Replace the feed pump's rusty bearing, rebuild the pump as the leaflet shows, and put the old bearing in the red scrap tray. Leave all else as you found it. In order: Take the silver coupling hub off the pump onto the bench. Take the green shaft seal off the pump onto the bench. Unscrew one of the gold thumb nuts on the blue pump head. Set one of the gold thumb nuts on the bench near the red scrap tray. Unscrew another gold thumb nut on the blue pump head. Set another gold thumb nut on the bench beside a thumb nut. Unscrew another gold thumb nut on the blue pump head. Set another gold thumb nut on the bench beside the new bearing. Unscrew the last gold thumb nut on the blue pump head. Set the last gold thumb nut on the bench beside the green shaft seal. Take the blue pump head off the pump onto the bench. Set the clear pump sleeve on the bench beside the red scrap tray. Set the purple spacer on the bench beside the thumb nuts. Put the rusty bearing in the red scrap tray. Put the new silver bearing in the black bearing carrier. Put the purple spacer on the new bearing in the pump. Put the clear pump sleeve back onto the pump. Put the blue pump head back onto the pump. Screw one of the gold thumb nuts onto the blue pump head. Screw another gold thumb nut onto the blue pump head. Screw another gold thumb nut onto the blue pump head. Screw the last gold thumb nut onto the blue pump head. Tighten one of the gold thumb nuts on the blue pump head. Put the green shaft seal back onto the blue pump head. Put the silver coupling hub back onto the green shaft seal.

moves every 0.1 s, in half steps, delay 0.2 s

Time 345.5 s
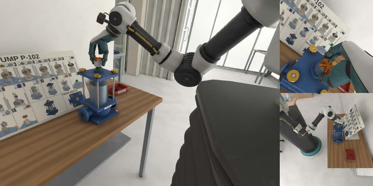C525 R460544415499600498413500549028t515524625i524568626m506566625r490543556l478542551e549535383

hold
hold
R503500497500498500500t501511497i499493498m500495498
Rt501500500i500499500m500499500
Rt500498500i500502500m500502500
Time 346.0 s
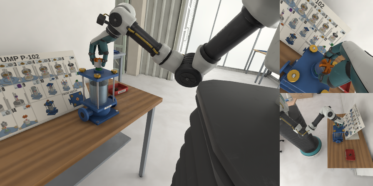C525 R460545415498600498413500549028t515524625i524568626m506566625r490543556l478542551e549535382

R501498496t500496500i500504500m500504500
R501488496501502498500t500491500i499511500m500512500r500499502l500499501
R501472498t500480500i499522499m500525499r501497503l501498505
R501456498t500484500m500520499r500498506l501499504
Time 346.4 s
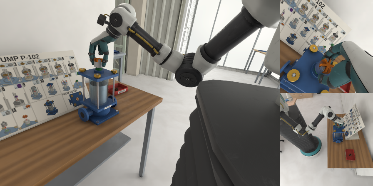C525 R460545415498600498413500549033t515521625i525570626m506569626r490543556l478542551e550535383

R501446498i500510499m500510499r500499504l501498504
R502436501i500502500l500499504
R507434508r500500502l500500504
R520438524i500499500r500500502
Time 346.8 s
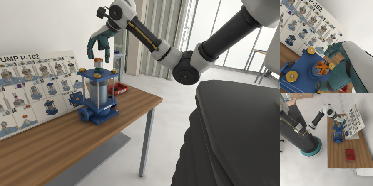C525 R460539415499600498413500549073t515503625i524591625m507591625r490540561l479540555e547533384

R531444538501500498500r500500502
R539458547r500500502l501500501
R539472547501500498500r500500502
R534482540r500500502
